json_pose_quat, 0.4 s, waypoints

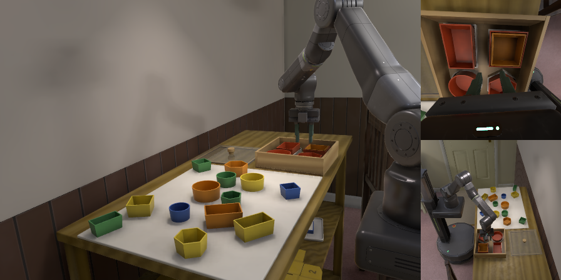R 461 -463 916, 0 0 -100, -99 -15 0, 39. Base. Camera 70 786 1243, 54 -81 -24, -84 -54 -6
{"arm": {"position": [0.461, -0.463, 0.916], "rotation": [0.001, 0.757, -0.653, 0.003], "gripper": 0.039}, "base": [0.000, 0.000, 0.000]}

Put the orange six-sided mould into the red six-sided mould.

{"arm": {"position": [0.520, -0.377, 0.919], "rotation": [0.000, 0.840, -0.542, 0.000], "gripper": 0.036}}
